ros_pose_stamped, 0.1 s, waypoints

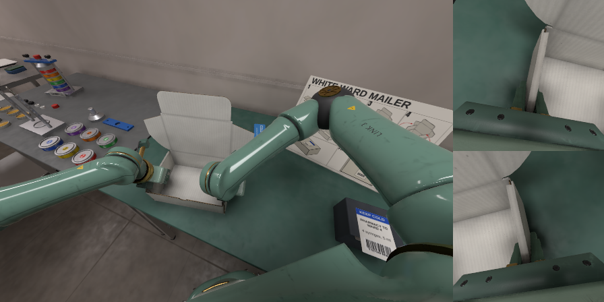R 391 -98 24, 36 -20 -91, -46 -89 1, 10. L 496 118 28, 39 -19 -90, -45 -89 0, 12. Base. Head -16 48. Camera 145 -21 503, 64 -18 -74, -27 -96 0
right_pose: {position: {x: 0.3912, y: -0.0983, z: 0.0239}, orientation: {x: 0.950, y: -0.232, z: 0.201, w: 0.054}}
right_gripper: {position: 0.0097}
left_pose: {position: {x: 0.4961, y: 0.1182, z: 0.0279}, orientation: {x: 0.949, y: -0.226, z: 0.216, w: 0.051}}
left_gripper: {position: 0.0116}
base: {forward: 0.0000, left: 0.0000, turn_left: 0.000}
head: {pan: -0.278, tilt: 0.838}

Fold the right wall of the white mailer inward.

right_pose: {position: {x: 0.3924, y: -0.0997, z: 0.0266}, orientation: {x: 0.948, y: -0.234, z: 0.208, w: 0.064}}
right_gripper: {position: 0.0233}
left_pose: {position: {x: 0.4963, y: 0.1184, z: 0.0272}, orientation: {x: 0.948, y: -0.227, z: 0.216, w: 0.055}}
left_gripper: {position: 0.0197}
base: {forward: 0.0003, left: 0.0001, turn_left: 0.001}
head: {pan: -0.276, tilt: 0.838}
